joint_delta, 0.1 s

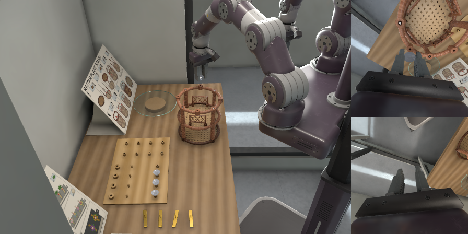R joints 21 -6 35 125 1 27 -1, 290 -274 309, 0 0 -100, 34 94 1, 29. L joints -22 45 21 67 0 47 3, 520 3 245, 0 0 -100, 32 95 0, 26. Torso joints 814. Base. Camera -238 949 1010, 54 -55 -63, -74 -67 -5

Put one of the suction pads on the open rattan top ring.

R500501500499500500501500 L501508501495500496499475 B500500500
